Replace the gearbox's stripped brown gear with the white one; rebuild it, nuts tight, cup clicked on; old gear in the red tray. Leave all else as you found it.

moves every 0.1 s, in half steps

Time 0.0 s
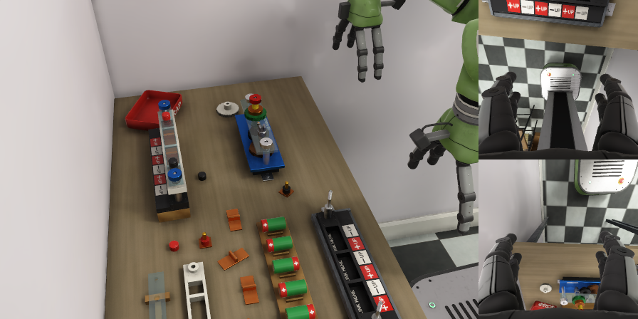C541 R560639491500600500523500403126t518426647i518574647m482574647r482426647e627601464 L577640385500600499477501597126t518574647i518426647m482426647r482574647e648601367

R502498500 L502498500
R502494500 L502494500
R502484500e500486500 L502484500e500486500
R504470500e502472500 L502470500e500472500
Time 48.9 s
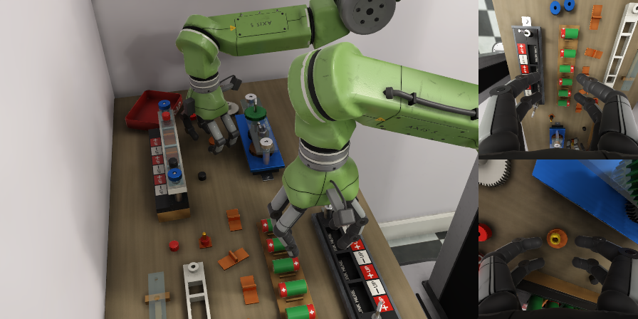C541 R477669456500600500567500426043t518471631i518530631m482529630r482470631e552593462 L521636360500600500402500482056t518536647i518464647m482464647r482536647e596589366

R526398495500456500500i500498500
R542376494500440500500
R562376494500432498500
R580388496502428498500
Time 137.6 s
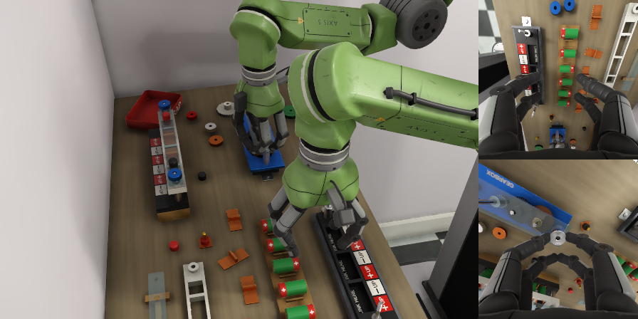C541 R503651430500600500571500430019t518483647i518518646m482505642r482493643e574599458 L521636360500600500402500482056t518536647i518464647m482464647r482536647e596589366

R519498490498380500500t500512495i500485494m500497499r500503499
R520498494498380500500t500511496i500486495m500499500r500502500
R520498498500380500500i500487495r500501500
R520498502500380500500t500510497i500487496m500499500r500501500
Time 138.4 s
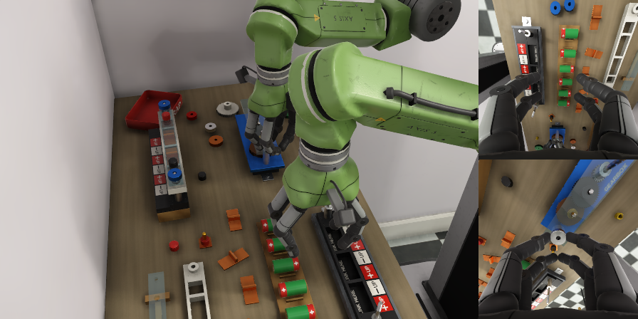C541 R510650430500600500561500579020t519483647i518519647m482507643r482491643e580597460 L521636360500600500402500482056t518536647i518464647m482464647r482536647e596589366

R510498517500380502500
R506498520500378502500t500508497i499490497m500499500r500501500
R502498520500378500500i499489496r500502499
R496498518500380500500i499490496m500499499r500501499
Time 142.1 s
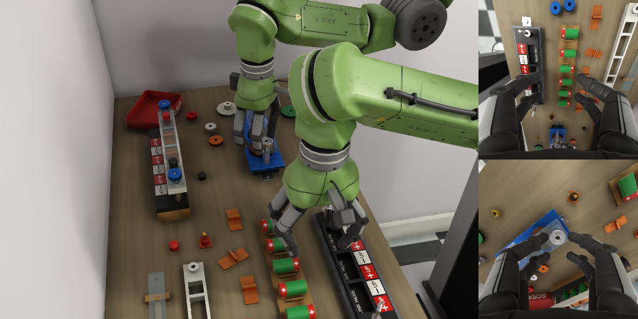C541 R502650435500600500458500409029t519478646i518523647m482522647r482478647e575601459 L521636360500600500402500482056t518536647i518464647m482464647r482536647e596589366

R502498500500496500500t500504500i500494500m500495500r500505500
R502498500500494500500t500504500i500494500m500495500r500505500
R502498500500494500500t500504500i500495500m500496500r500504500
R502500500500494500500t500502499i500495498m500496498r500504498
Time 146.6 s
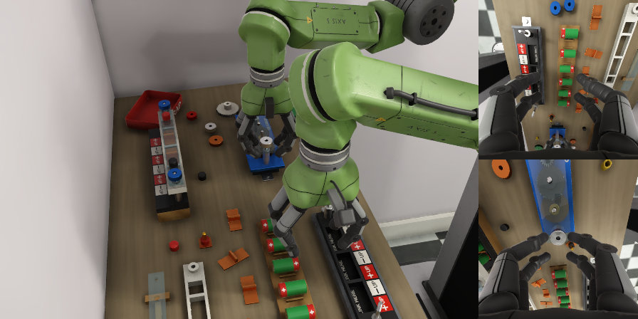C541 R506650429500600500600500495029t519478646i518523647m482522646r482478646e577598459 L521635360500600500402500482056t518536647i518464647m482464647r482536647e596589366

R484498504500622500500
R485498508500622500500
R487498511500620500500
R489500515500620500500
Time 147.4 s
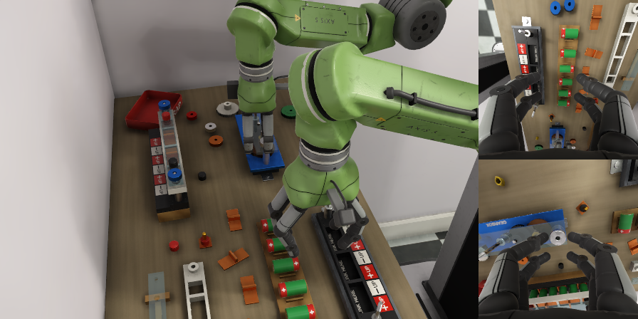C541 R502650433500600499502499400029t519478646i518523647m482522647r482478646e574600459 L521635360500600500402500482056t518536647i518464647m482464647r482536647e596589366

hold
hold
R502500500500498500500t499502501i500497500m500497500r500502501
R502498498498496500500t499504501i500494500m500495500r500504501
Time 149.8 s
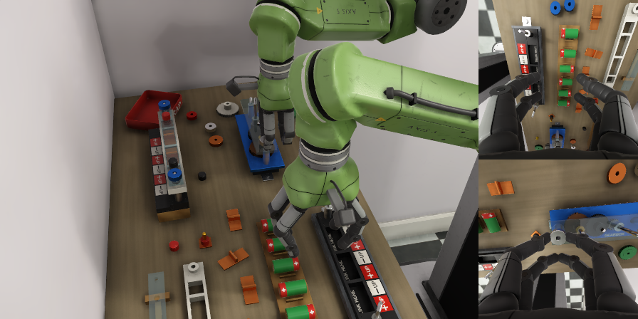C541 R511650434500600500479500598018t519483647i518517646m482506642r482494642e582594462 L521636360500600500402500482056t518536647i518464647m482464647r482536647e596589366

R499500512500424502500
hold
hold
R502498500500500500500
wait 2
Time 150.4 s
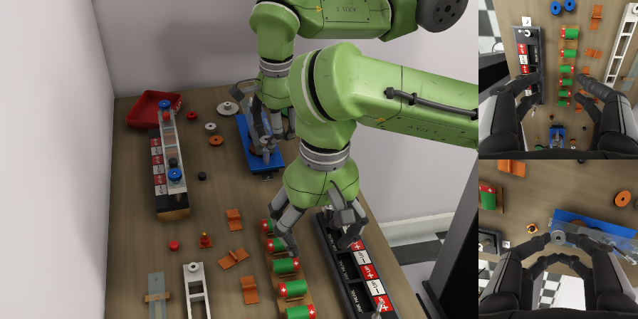C541 R511650435500600500457500590018t519483647i518517646m482506642r482494642e583593462 L521636360500600500402500482056t518536647i518464647m482464647r482536647e596589366

R502490500i501480492
R502480500
R502472500
R500470500500504500500
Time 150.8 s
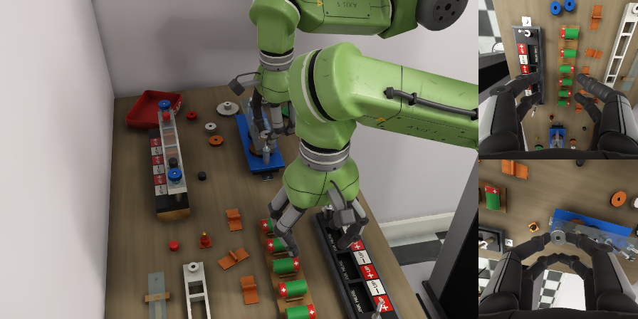C541 R511646435500600500457500590018t519483647i518517646m482506642r482494642e583593462 L521635360500600500402500482056t518536647i518464647m482464647r482536647e596589366

R497474494500524500500
R493480487500552500500
R481492474500582498500
R468504465500604498500
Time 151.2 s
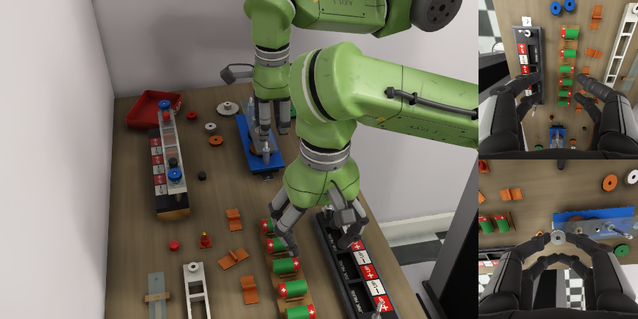C541 R508643431500600500498500600018t519483647i518517646m482506642r482494642e580592460 L521635360500600500402500482056t518536647i518464647m482464647r482536647e596589366

R456518456500614500500
R447530453500616500500
R443542455500616500500
R444550459500616502500
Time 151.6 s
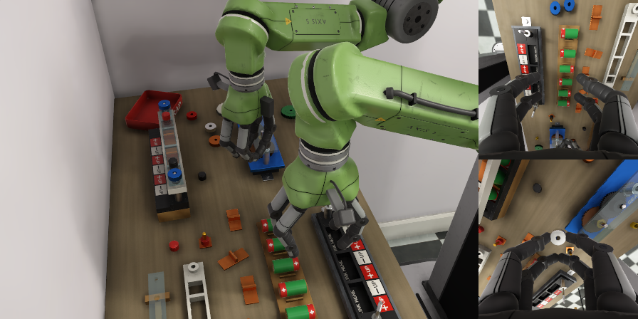C541 R497650422501600500572499569018t519483647i518517646m482506642r482494642e568594454 L521636360500600500402500482056t518536647i518464647m482464647r482536647e596589366

R451556467500616502500
R459556476500614502500
R471548487498596502500
R482540496498572502500
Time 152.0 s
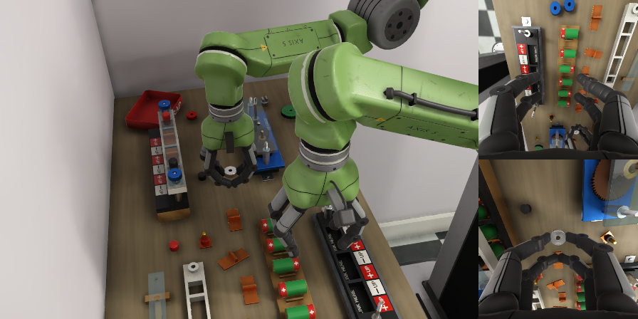C541 R489661417501600500600499504018t519483647i518517646m482506642r482494642e559595450 L521636360500600500402500482056t518536647i518464647m482464647r482536647e596589366

R494538501498542502500
R500536502
R502532502
R502524500
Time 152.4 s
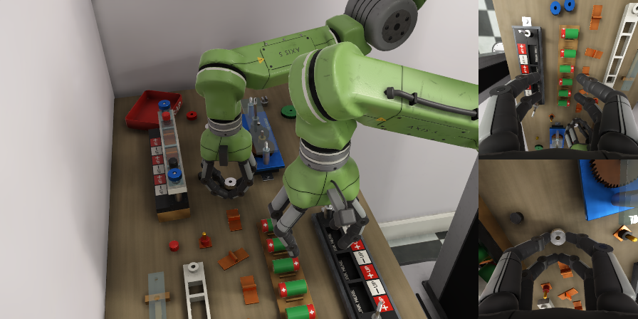C541 R488668417500600500600500492018t519483647i518517646m482506642r482494642e558595450 L521635360500600500402500482056t518536647i518464647m482464647r482536647e596589366

R502514500
R502504500
hold
hold
Rt500510496i501485494m500495498r500505498
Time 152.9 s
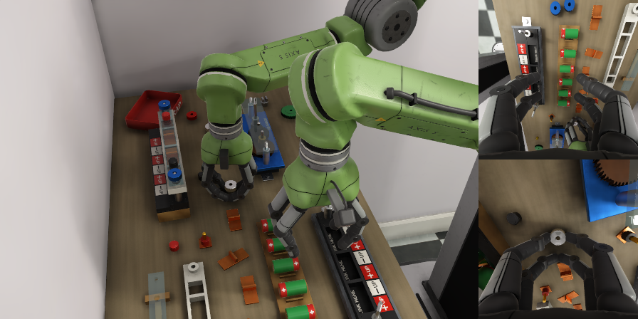C541 R488669417500600500600500492018t519483647i518517646m482506642r482494642e558596450 L521635360500600500402500482056t518536647i518464647m482464647r482536647e596589366

Rt500503499i500495499m500498500r500502500
Rt500499500i500501500m500501500r500499500
Rt500499500i500501500m500501500r500499500
Rt500498500i500502500m500502500r500498500
Rt500498500i500502500m500502500r500498500
Rt500494500i500506500m500508501r500492501
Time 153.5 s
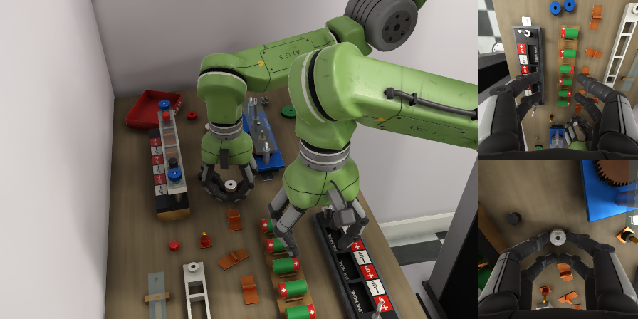C541 R488669417500600500600500492023t519480647i518519647m482508643r482491643e558596450 L521636360500600500402500482056t518536647i518464647m482464647r482536647e596589366

Rt500490500i500511500m500515503r500486503
Rt500490500i500511500m500515503r500485503
Rt500492499i500510499m500512502r500489502
Rt500499500i500506500r500493501
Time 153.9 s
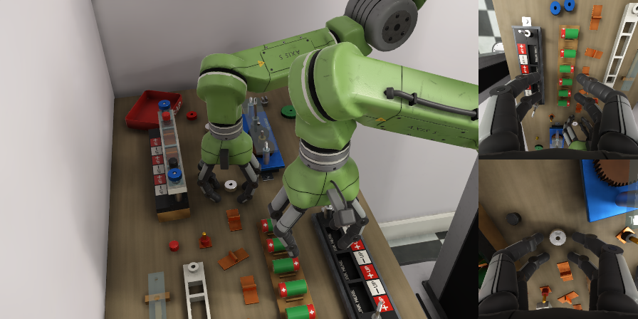C541 R488669417500600500600500492045t519469646i518531646m482524646r482476646e558596450 L521636360500600500402500482056t518536647i518464647m482464647r482536647e596589366

Rt500503500i500503500m500504501
Ri500496501
Rt500501500i500498500m500499500r500501500
Rt500505498i500490498m500491498r500509498
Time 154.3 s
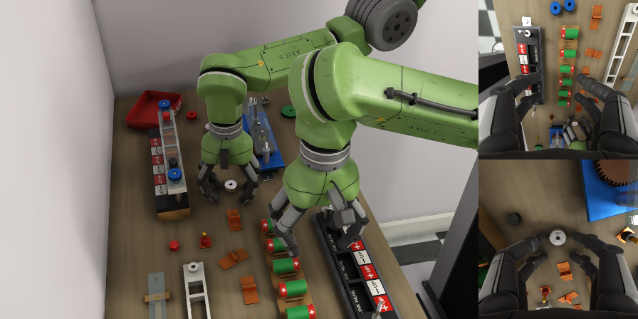C541 R488669417500600500600500492041t519472647i518530646m482526646r482474646e558596450 L521635360500600500402500482056t518536647i518464647m482464647r482536647e596589366

Rt500501500i500496500m500501500r500499500
R500496502
R500486502t500498501i500501501m500505501
R502470500 L502496502
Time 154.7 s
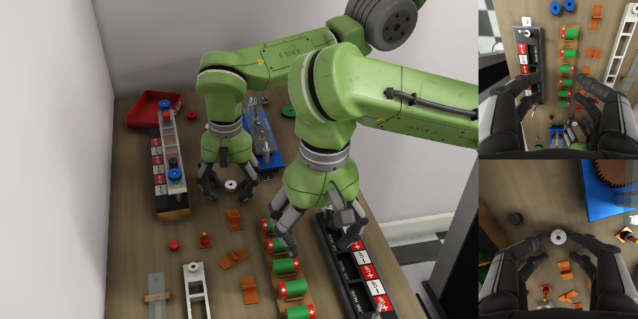C541 R488668417500600500600500492037t519473646i518526646m482526646r482474646e558596450 L521636360500600500402500482056t518536647i518464647m482464647r482536647e596589366

R502454500 L502494502
R502442504500502500500 L502494500
R501434514500516500500 L502498500
R503434530502534498500 L502500504
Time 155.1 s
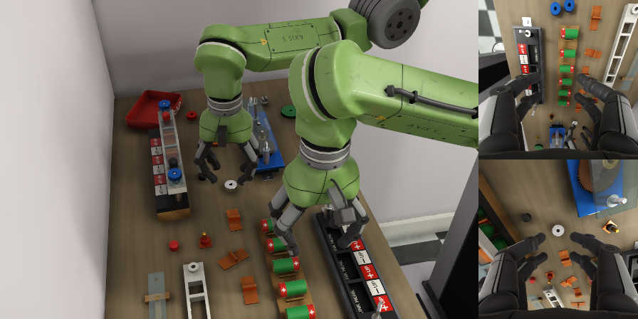C541 R488656419499600499599501485037t519473647i518526646m482526646r482473646e559595451 L521635360500600500402500482056t518536647i518464647m482464647r482536647e596589366

R504440560502562498500 L500498516
R505450588500586498500 L496494537
R507464608500602500500 L487492574
R507474614500606498500 L482496608
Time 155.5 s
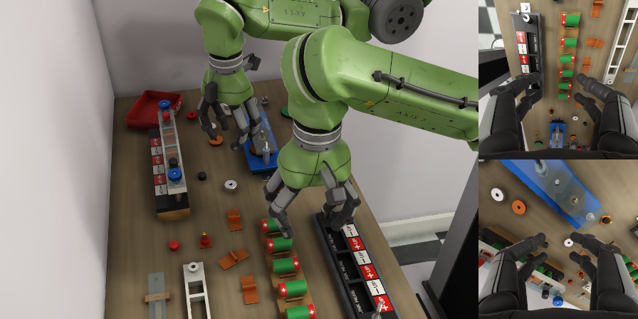C541 R489646437499600499572500431037t519473647i518526646m482526646r482473646e562596456 L519634370500600500402500482056t518536647i518464647m482464647r482536647e595589367

R507484616502608498500 L478500629
R506488618502608498500 L477506635
R506490618502608498500 L475508639
R508492618502606498500 L475512639
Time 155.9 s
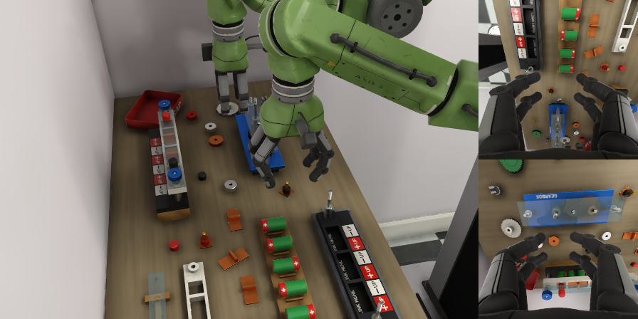C541 R490644460500600499505499400037t519473647i518526646m482526646r482473646e565597463 L514636398500600499402500482056t518536647i518464647m482464647r482536647e586589373

R507494616502606500500 L475514639
R507492614502606500500 L475516639
R507490614502606500500 L477518639
R509488612502604500500 L477522637
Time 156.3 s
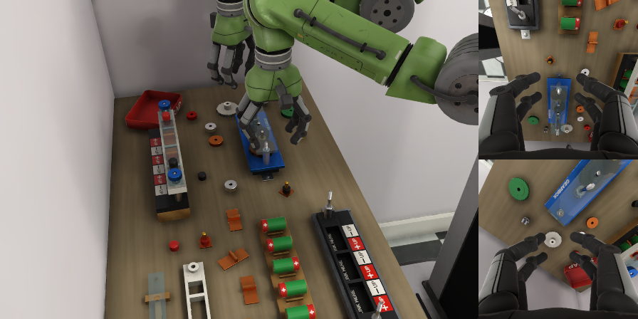C541 R491642484500600499435499424037t519473647i518526646m482526646r482473646e565597468 L509640426501600499402500482056t518536647i518464647m482464647r482536647e575588385

R506488602502604500500 L477528635
R507488588500598498500 L476534629
R504488562500576500500 L482542604502502502500
R506490538502550500500 L489548573
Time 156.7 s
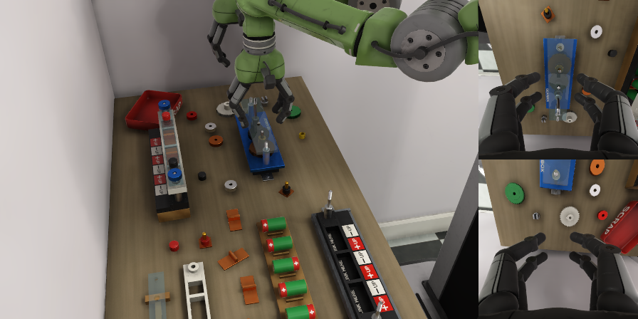C541 R491640501500600499403500475037t519473647i518526646m482526646r482473646e562597474 L504648450501600498401501483056t518536647i518464647m482464647r482536647e564581401

R504492516502526500500 L496546537
L499538510
L502522496
hold
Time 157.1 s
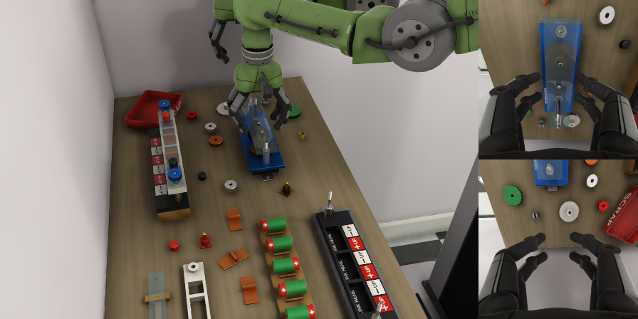C541 R492640502500600500402500483037t519473647i518526646m482526646r482473646e561596475 L504654453500600499401500483056t518536647i518464647m482464647r482536647e562579404

hold
hold
hold
hold
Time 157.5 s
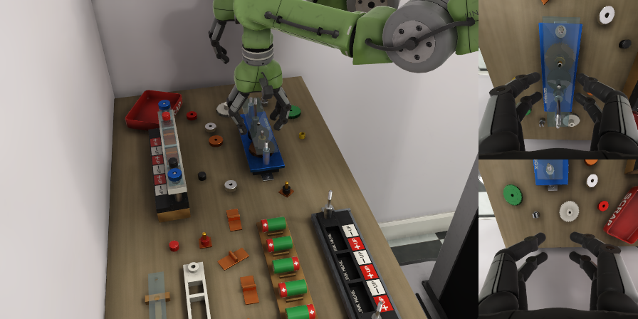C541 R492640502500600500402500482037t519473647i518526646m482526646r482473646e561596475 L503654453500600500401500483056t518536647i518464647m482464647r482536647e562580404

R504498498
R504498498
hold
hold
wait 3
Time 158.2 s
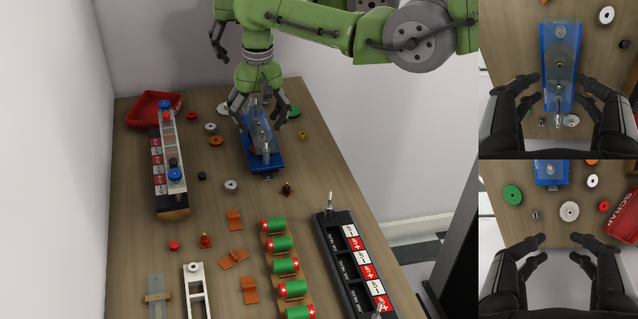C541 R492640502500600500402500482037t519473647i518526646m482526646r482473646e561596475 L503654453500600500401500483056t518536647i518464647m482464647r482536647e562580404

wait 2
R504496496 Lt500495500i500505500m500505500r500495500
R504494498
R502494498 Lt500495500i500505500m500505500r500495500
R502494500 Lt500495500i500505500m500505500r500495500
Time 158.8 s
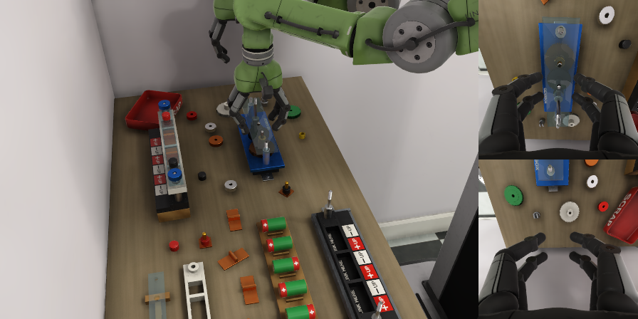C541 R492639502500600500402500482037t519473647i518526646m482526646r482473646e562596475 L503654453500600500401500483047t518531647i518468647m482468647r482532647e562580404

R502494498 Lt500495500i500506500m500506500r500494500
R502494500 Lt500495500i500506500m500506500r500494500
R502494498 Lt500499500i500501500m500501500r500499500
R502494498 L504496498t500494498i500509497m500509497r500492497
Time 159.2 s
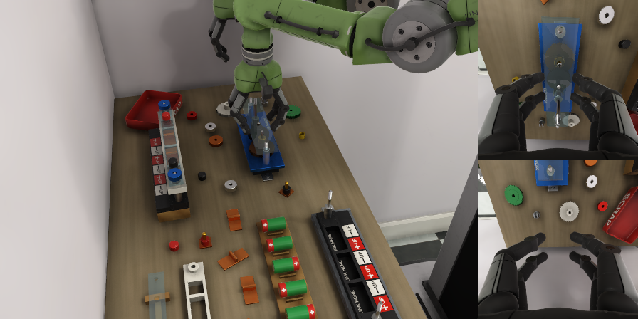C541 R492639502500600500402500482037t519473647i518526646m482526646r482473646e561596475 L503654453500600500401500483041t518529647i518471647m482471647r482529647e562580404

L504486498t500488496i500516495m500516495r500484495
L504472498t500484495i500521493m500521493r500478493
L502458498
R504500500 L504450498
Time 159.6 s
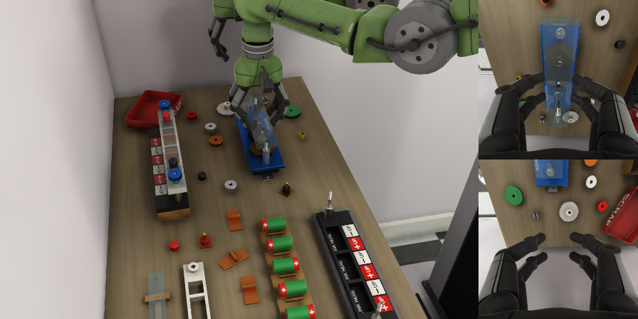C541 R492638502500600500402500482037t519473647i518526646m482526646r482473646e561596475 L503650453500600500401500483039t518527646i518473646m482473646r482528646e563580403

R504502500 L502446500
R504502498 L504448500
R502502498 L502448500
R502502496 L503450494
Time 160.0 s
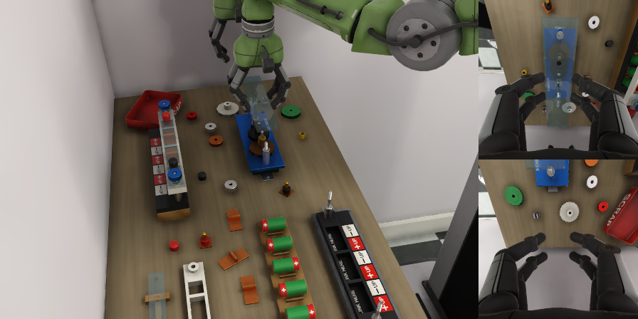C541 R492639502500600500402500482037t519473647i518526646m482526646r482473646e562596475 L504639453500600500401500483039t518527646i518473646m482473646r482528646e563578403

R506502481 L505458473
R512502461 L511470445
R521500424 L519484408
R527494391 L524492377
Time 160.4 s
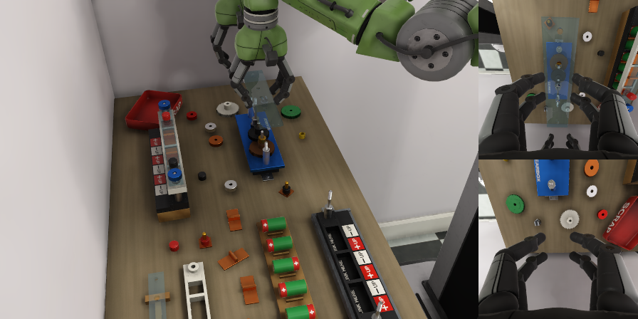C541 R493640494500600500402500482037t519473647i518526646m482526646r482473646e565598472 L505633443500600500401500483039t518527646i518473646m482473646r482528646e567581397

R533490368 L527498361
R535490362 L526502359
R535500362 L525506361
R532512372 L525508361
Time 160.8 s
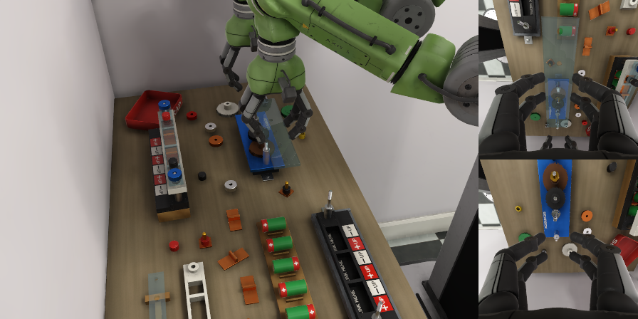C541 R500639467499600501402500482037t519473647i518526646m482526646r482473646e574600464 L510633415500600501401500483039t518527646i518473646m482473646r482527646e578587381

R524532401 L525508361
R516548436 L527508361
R509546469 L525508361
R503532490 L525508361
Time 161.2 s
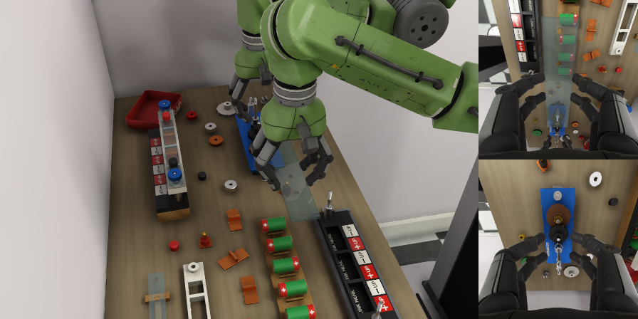C541 R504647452500600500402500482037t519473647i518526646m482526646r482473646e578602463 L515634387500600500401500483038t518527646i518473646m482473646r482527646e588589371

R502514498 L525508367
R502504500 L524506377
L517504408
L512502439
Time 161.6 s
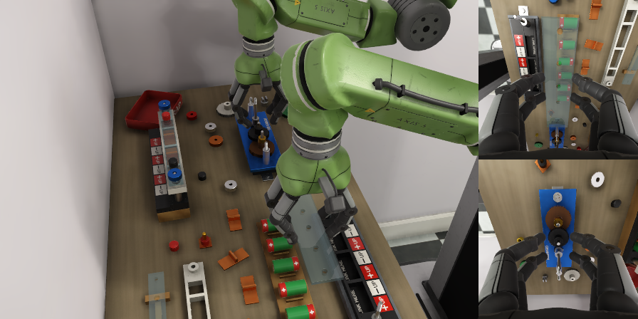C541 R504649452500600500402500482037t519473647i518526646m482526646r482473646e578603463 L519635363500600501401500483038t518527646i518473646m482473646r482527646e595589366

L505500469
L503500490
L502500500500500500500
hold
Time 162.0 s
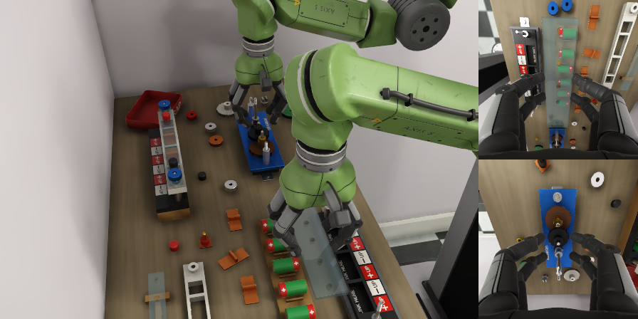C541 R504649452500600500402500482037t519473647i518526646m482526646r482473646e578603463 L520636359500600500401500483038t518527646i518473646m482473646r482527646e595589366

hold
R502506502e502490500
R502518502
R502530502
